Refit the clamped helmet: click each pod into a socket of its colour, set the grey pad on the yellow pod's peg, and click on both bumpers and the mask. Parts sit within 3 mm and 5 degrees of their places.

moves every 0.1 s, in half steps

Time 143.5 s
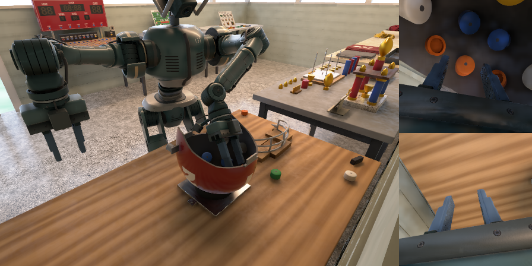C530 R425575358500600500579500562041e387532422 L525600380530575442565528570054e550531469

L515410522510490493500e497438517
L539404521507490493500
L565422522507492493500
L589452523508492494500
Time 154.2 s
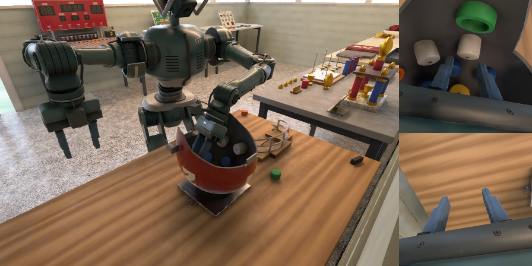C530 R430578367497600502574501567055e385533423 L496604391457583464463520591039e562555472

R557532597506478511500 L562450510512506481500
R558534601506476511500 L577430510514508480500
R558534604506476511500 L584422514511508483500
R557534602506476511500 L587426523508508483500
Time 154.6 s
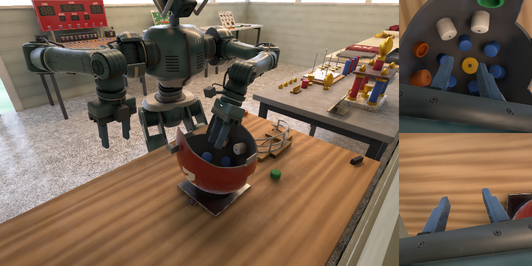C530 R443585389487599504561505579055e384535423 L512590393467591474471516594039e565544474

R558534601506476511500 L592430531507508484500
R557536602507476510500e539490480 L595436539505510486500
R555538601506476508500e548492477 L597448552505512486500
R554538597504478510500e562500471 L593462562504512487500
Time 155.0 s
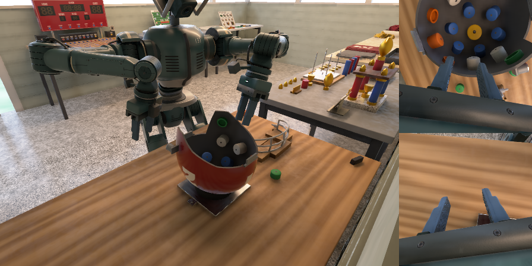C530 R455593411478597504545506589055e392534419 L533576402476595480480515597039e575536481

R554540597506478511500e579502468 L595476572507512487500
R554542594506478511500e596500470 L596486582508514489500
R554544594504478513500e610508473 L595492586508514489500
R555546595506476514500e624516478 L592496589508512489500
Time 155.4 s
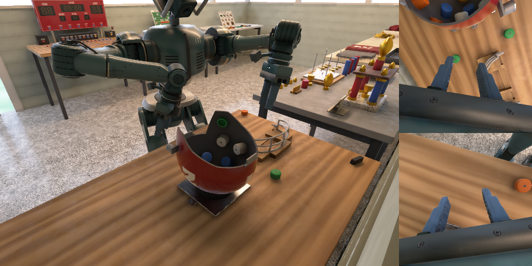C530 R466602432468595503528507596055e413534412 L554572419483598487491512599039e588533496

R555550590507478515500 L591502590510512487500
R555552584509482517500 L589504592510514487500e542498580
R554554580509482520500 L589504592508514489500e538498587
R551556574509482522500 L588504593508512489500
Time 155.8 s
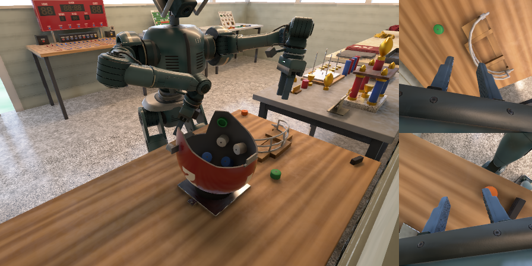C530 R478614451454589502512504599055e443542412 L574572440491599494502506600039e598533514

R538546556507484521500 L585504590508510489500
R522534535506488517500 L579504585507510490500
R509518517504494510500 L562504568506508491500
L540504545504506493500
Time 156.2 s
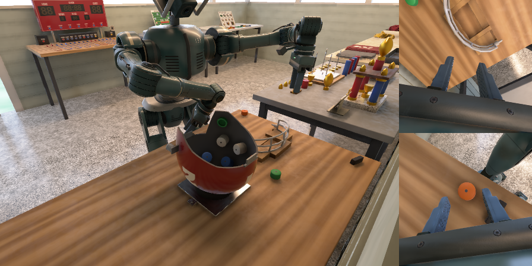C530 R484622460443582501503500600055e459550417 L591573458498600499509502600039e603535531

L520502522
hold
hold
hold
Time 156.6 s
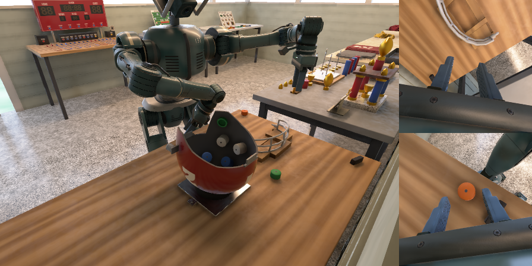C530 R484622460443582502503500600055e459550417 L593573461499600500511500599039e603536533

R492514500
R483530500500498500500
R480536500
R482538502
